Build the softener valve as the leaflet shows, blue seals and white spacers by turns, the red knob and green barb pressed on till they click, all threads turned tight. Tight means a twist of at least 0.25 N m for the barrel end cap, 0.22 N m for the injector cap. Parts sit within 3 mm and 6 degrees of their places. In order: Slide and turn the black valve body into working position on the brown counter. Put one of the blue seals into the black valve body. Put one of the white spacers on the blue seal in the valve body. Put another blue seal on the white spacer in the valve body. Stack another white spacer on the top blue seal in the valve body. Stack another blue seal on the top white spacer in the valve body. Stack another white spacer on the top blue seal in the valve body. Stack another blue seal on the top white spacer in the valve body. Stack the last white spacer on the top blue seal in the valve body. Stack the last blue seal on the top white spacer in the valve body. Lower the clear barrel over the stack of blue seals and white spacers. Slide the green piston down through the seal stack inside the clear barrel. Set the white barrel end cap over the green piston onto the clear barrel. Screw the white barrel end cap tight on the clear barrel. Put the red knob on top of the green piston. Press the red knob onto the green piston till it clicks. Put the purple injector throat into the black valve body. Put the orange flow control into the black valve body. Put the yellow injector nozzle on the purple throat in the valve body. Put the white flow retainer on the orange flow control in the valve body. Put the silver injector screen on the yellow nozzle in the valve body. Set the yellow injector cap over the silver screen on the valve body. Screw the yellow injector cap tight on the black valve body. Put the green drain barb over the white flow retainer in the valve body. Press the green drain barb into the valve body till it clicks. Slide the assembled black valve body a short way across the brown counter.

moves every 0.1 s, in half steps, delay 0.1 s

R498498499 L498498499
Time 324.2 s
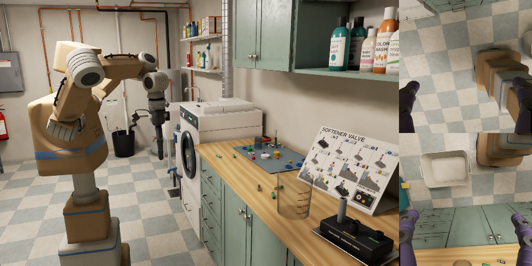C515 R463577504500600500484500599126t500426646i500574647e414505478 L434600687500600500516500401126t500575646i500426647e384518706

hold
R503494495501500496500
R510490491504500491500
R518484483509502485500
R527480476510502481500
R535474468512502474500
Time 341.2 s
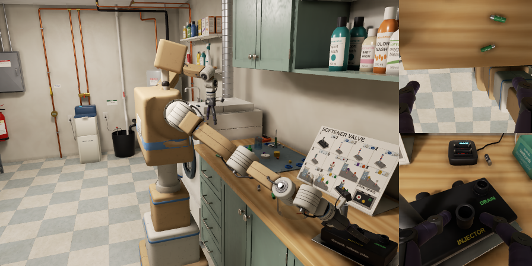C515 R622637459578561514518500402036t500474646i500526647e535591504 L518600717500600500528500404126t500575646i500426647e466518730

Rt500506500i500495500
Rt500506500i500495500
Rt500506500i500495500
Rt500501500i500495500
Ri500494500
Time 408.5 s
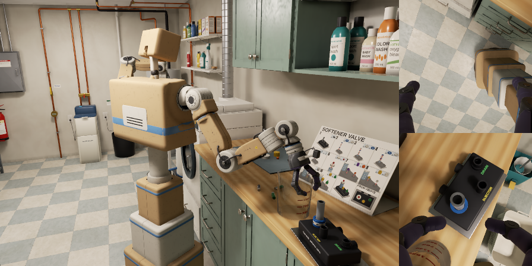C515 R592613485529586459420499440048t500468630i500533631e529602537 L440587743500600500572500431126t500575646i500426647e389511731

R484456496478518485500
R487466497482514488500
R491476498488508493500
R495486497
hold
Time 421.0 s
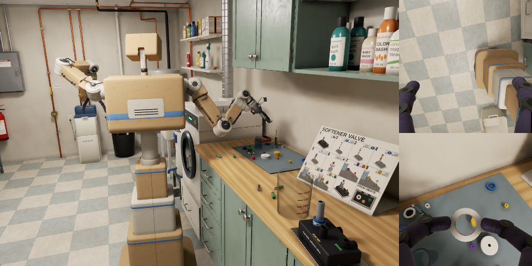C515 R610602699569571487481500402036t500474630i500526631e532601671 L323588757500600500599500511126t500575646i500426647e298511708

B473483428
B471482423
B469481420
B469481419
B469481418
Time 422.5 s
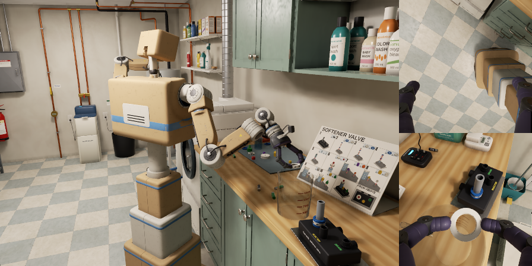C515 R587602512539571441417500445036t500474630i500526631e511601547 L428587758500600500577500436126t500575646i500426647e376511742

B491494476
B495496486
hold
hold
hold
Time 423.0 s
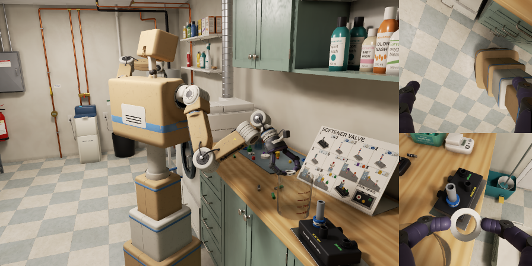C515 R579602499535571439413500450036t500474630i500526631e504601537 L435587754500600500573500432126t500575646i500426647e385511742

hold
hold
R506502490502496501500
R518508481505490503500
R535518468507484504500
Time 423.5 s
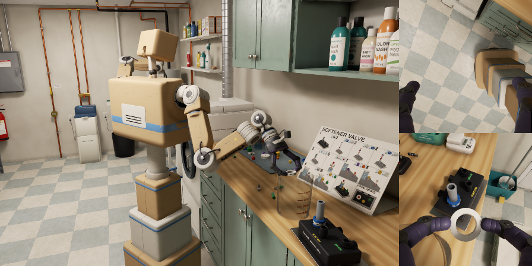C515 R580603498536572440414500448036t500474630i500526631e505601538 L435587755500600500573500432126t500575646i500426647e385511742

R548526454510478508500i500495498
R558532446513474509500
R560536443513472511500t500504499i500494498
R555540449511474510500
R547540457508478508500t500505498i500492497
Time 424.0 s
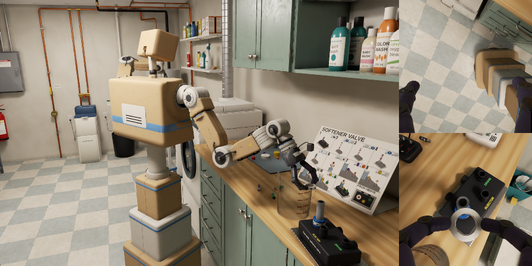C515 R595612486541581457427500431035t500474630i500526630e525601548 L436587755500600500573500432126t500575646i500426647e384511742

R531532469505484505500t500506498
R516518481503490503500i500490496
R506506492
R499500498t500504499i500493498
Rt500502500i500496499
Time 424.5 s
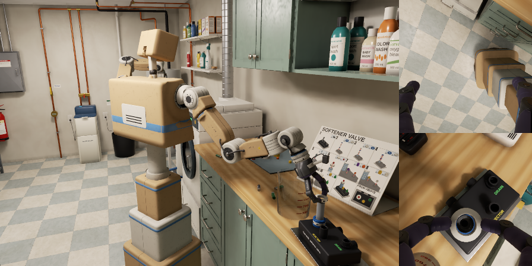C515 R601619480541584465435500424035t500475630i500526630e534595547 L435587755500600500573500432126t500575646i500426647e384511742

hold
hold
Rt500503498
R496496499
R495496497
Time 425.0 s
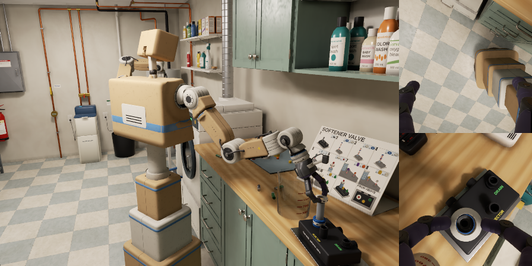C515 R601619480541584465435500424035t500474630i500526631e534595547 L435587754500600500573500432126t500575646i500426647e384511742

hold
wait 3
R498498501
R499500502
R499504502
R499508502
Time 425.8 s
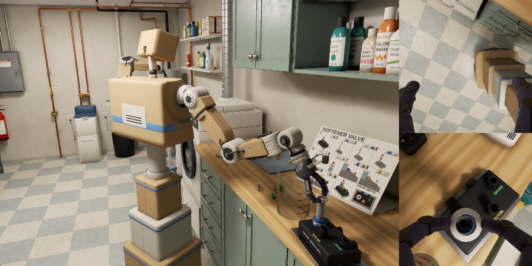C515 R601619480541584465435500424035t500474630i500526631e534595547 L435587755500600500573500432126t500575646i500426647e384511742

R498514501
R498520501
R498526499
R496532501
R496536501
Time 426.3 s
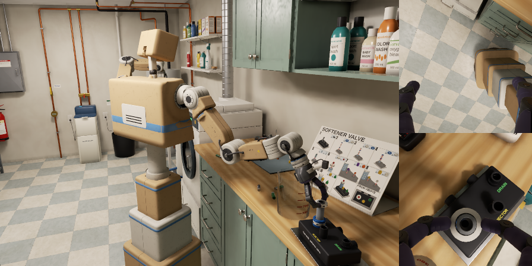C515 R601624480541584465435500424035t500474630i500526631e533596548 L435587755500600500573500432126t500575646i500426647e384511742

R498536501
R498534499
R496528499
R496522501
R498514501
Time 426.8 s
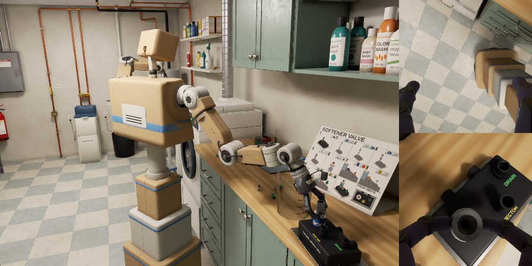C515 R601634480541584465435500424035t500474630i500526631e532598549 L435587755500600500573500432126t500575646i500426647e384511742

R498508501
hold
hold
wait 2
Rt500501500i500498499
R498496499500498500500t500500501i500499500
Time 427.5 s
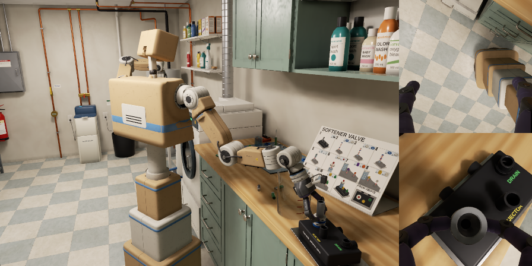C515 R601637481541584465435500424035t500474630i500526630e532599550 L435587755500600500573500432126t500575646i500426647e384511742

Rt500498500i500502500
R496494499499500498500t500496500i500504500
R494486502499502498500t500494500i500506501
R493472504499502498500
R484452510497500497500
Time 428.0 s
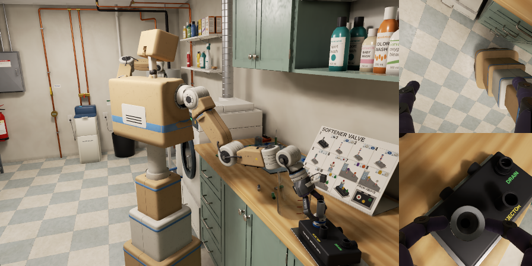C515 R601635481542584465435500424045t500469630i500531631e531599550 L435587754500600500573500432126t500575646i500426647e384511742

R474436519494500493500i500501500
R462422528491498490500
R454416537488498487500
R448420545488506485500
R447430549486514485500
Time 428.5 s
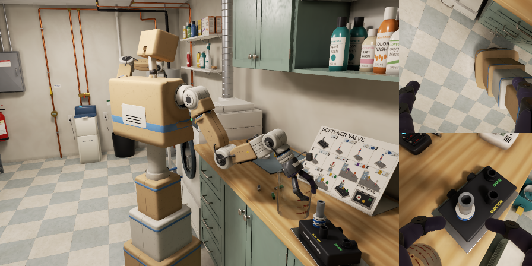C515 R593617488549577458435500424049t500467630i500533631e527604556 L435587755500600500573500432126t500575646i500426647e384511742

R451442550486522487500e406526479
R453450551486528487500e378504428
R457460548486530487500e373468386
R459468548489528488500e398432371
R465476540492520492500
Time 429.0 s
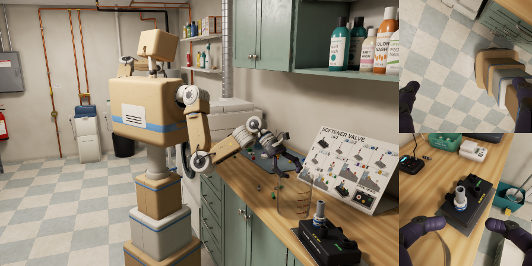C515 R581603500546564438420499441049t500467630i500533631e502607545 L435588755500600500573500432126t500575646i500426647e384511742

R476484527495512495500
R488490516497506497500
hold
hold
hold
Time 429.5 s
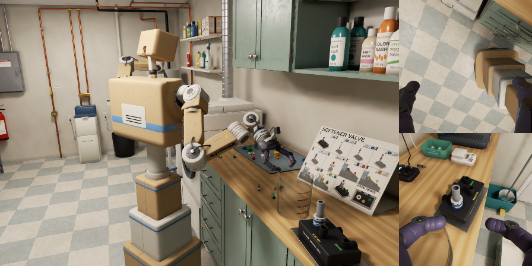C515 R576600506543559432415500447049t500467630i500533631e493595529 L435588755500600500573500432126t500575646i500426647e385511742

hold
hold
R499500498
hold
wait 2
B500500502
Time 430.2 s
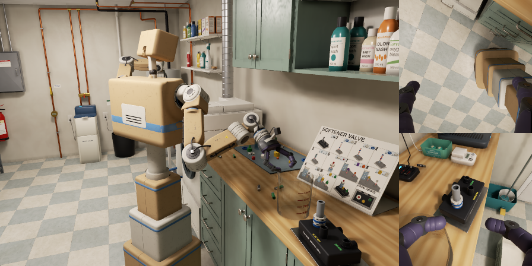C515 R577600505543560432415500447049t500467630i500533631e493595530 L435587755500600500573500432126t500575646i500426647e385511742

B499498508
B498497518
B497496528
B496494538
B496492545
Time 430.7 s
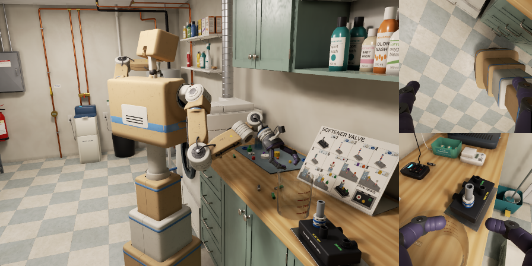C515 R584600513547560435419500442049t500467630i500533631e498595531 L428588752500600500577500437126t500575646i500426647e379511738

B495491554
R499498498 B494490562
B494489568
B494488573
B493487578
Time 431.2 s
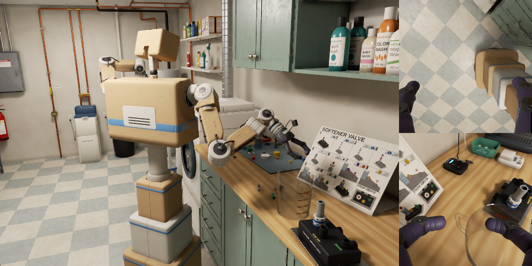C515 R607600541560560446433500426049t500467630i500533631e517595539 L402588741500600500589500455126t500575646i500426647e360511718

B493486579
B493486582
R499498498500500500500 B493486585
B493487581
B492486582
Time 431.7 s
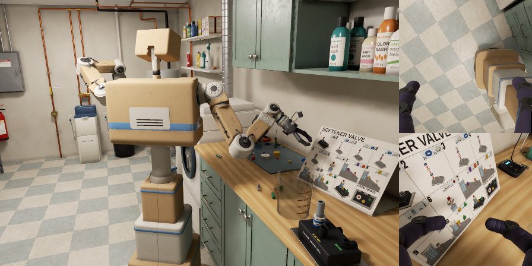C515 R628600587573560466458500409049t500467630i500533631e543595558 L373587717500600500599500483126t500575646i500426647e339511683

B493487579
B493487575
B494488570
B494489564
B495491558
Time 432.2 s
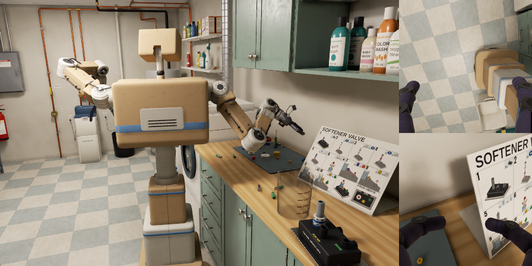C515 R635600633579560487484500401049t500467630i500533631e561595583 L354587688500600500599500511126t500575646i500426647e330511645

B495492550
B496493540
B497495531
B498497522
B499498512
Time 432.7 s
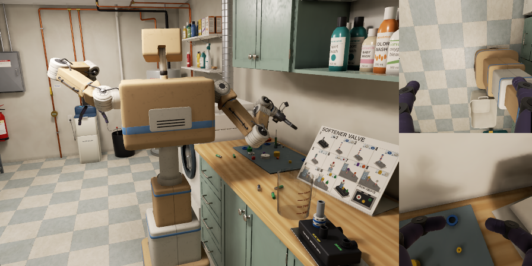C515 R633600659580560500500500400049t500467630i500533631e568595600 L346587670500600500596500526126t500575646i500426647e330511621

hold
hold
hold
hold
R506504498499502504500
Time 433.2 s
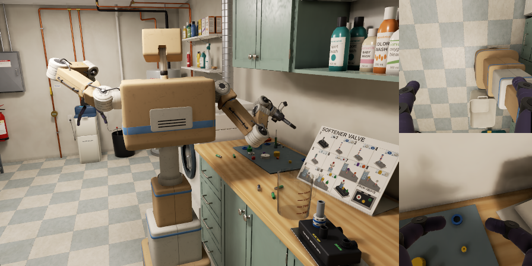C515 R632600661580560501501500400049t500467630i500533631e568595602 L346588668500600500596500528126t500575646i500426647e331511618

R511514501501502510500
R520528505501504520500
R529540507501508527500
R533548508500508533500
R533550508500508533500
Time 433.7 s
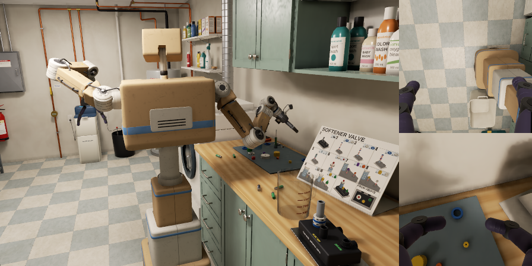C515 R637608663569572498497500400049t500467630i500533631e567601612 L346588668500600500596500528126t500575646i500426647e331511618

R533550508502508532500
R535552507503510534500
R536552509503508534500
R537554509503508534500
R535556507504508532500
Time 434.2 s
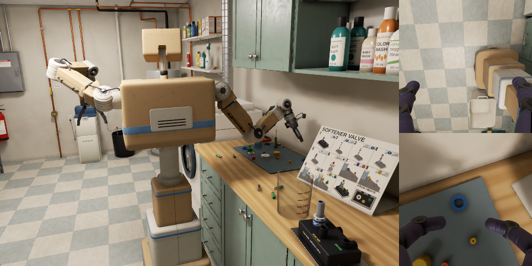C515 R645623666543590496490500401049t500467630i500533631e570601633 L346587668500600500596500528126t500575646i500426647e330511618

R535558507504510532500
R533560506506508530500
R530558505505508526500
R519546503503506518500
R512528499503502510500
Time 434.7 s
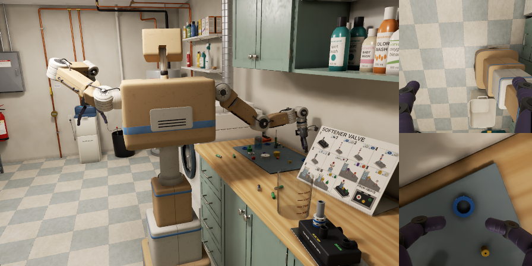C515 R653640668515599497482500402049t500467630i500533631e580589647 L346587669500600500596500528126t500575646i500426647e330511618

R505512497
R501502498
R499498498500502500500
hold
hold
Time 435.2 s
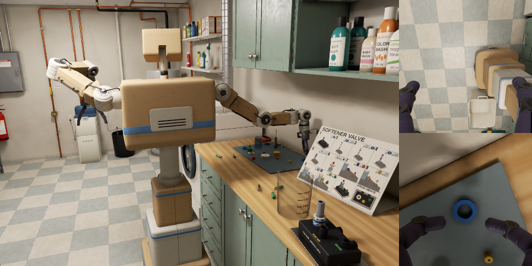C515 R655643669512599498481500402049t500467630i500533631e583584649 L346587668500600500596500528126t500575646i500426647e330511618

hold
hold
R498496499
R496494499
hold
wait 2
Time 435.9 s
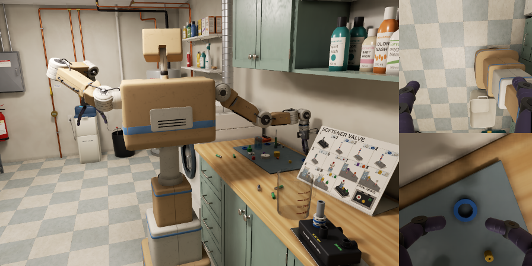C515 R654643669512599498481500402049t500467630i500533631e583584649 L346587669500600500596500528126t500575646i500426647e330511618

R499506498
R499516498
R498530499
R499540498
R499540496
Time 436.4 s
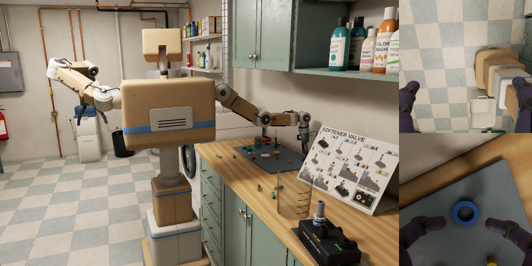C515 R654648669512599498481500402049t500467630i500533631e583584649 L346587668500600500596500528126t500575646i500426647e330511618

R499530496
R499518498
R499508498
hold
hold
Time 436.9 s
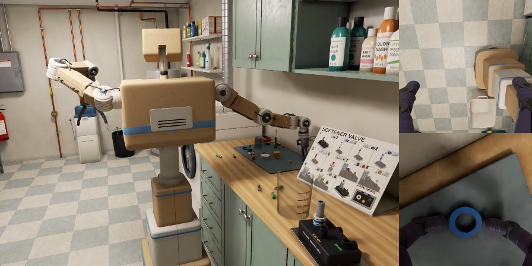C515 R654655669512599498481500402049t500467630i500533631e584581650 L346587668500600500596500528126t500575646i500426647e330511618

hold
Rt500504500i500494500
hold
Rt500504500
Rt500507500i500495500
R498500499i500495500
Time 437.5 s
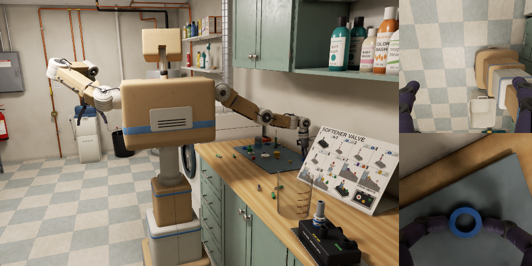C515 R654655669512599498481500402042t500471630i500529630e584581650 L346587668500600500596500528126t500575646i500426647e331511618

Ri500495500
Rt500500499i500497499
R498500499500498500500t500500498i500495498
R498498499
R498492499t500502499i500495499
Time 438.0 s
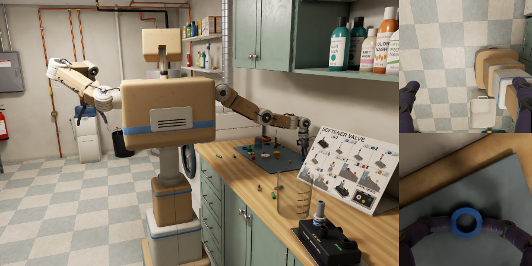C515 R654655669512599497482500402038t500473630i500528630e584581650 L346587668500600500596500528126t500575646i500426647e331511618

R497482497501500498500
R497474495
R493470496499498496500
R489466497498498494500
R484458494500496492500
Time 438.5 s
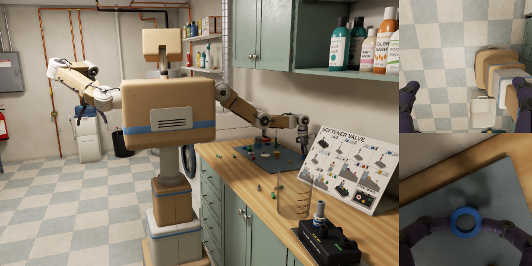C515 R654650669514599497483500401037t500473629i500527630e582586649 L346587668500600500596500528126t500575646i500426647e330511618

R475448492498492486500
R465436493497490480500
R454420489495488474500
R447414487497486472500
R443412486498484468500e454540444
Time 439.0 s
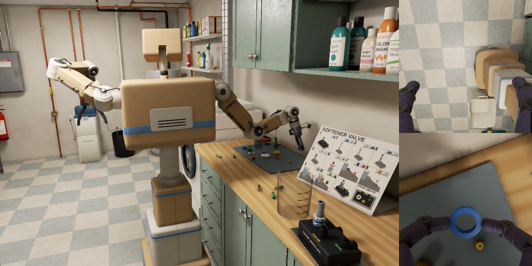C515 R646634667532595497491500400037t500473629i500527630e571599641 L346587669500600500596500528126t500575646i500426647e330511618

R443414486500482467500e459532447
R445416485500482467500e467522446
R447420487500484469500e474514449
R451422486501486471500
R458434488502488475500
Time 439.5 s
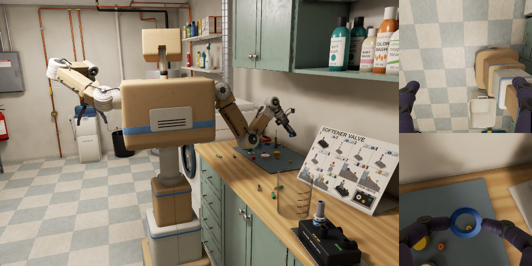C515 R631611664559581504507500400037t500473629i500527630e561607626 L346587668500600500596500528126t500575646i500426647e331511618

R471454491501490481500
R484472494501494489500
hold
hold
hold
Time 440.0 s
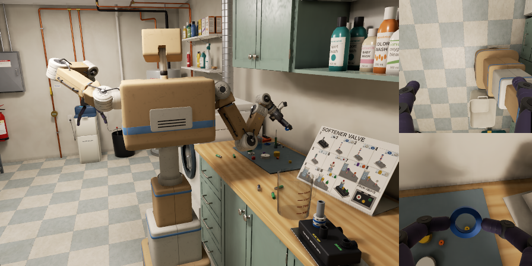C515 R626603663568573509513500401037t500473629i500527630e558608619 L346588668500600500596500528126t500575646i500426647e331511618

hold
R499496498
hold
B500500496
B500501487
B501503477
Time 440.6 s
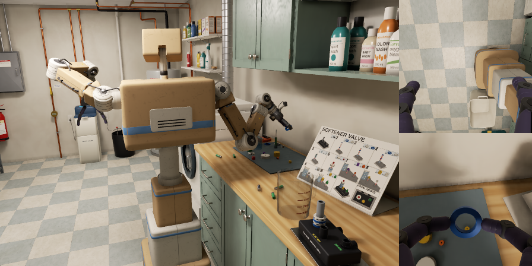C515 R626603662568573508512500401037t500473629i500527630e558608619 L346588669500600500596500527126t500575646i500426647e331511619

B501504468
B501505459
B502506451
B502507443
R499498498 B502507436
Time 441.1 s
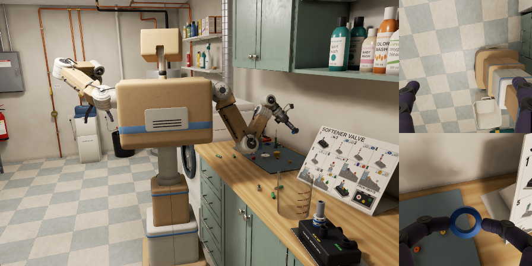C515 R630603641568573500499500400037t500473629i500527630e557608606 L353587683500600500599500515126t500575646i500426647e331511635

B502508430
B503509424
B503509422
B503509419
B503509416
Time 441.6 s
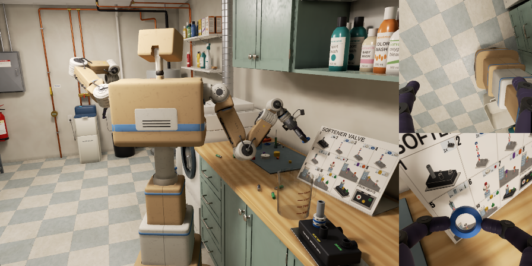C515 R628603596566573482474500404037t500473629i500527630e549608582 L371587708500600500599500489126t500575646i500426647e338511668

B503509418
B503510418
B502510421
B502509422
B503508426
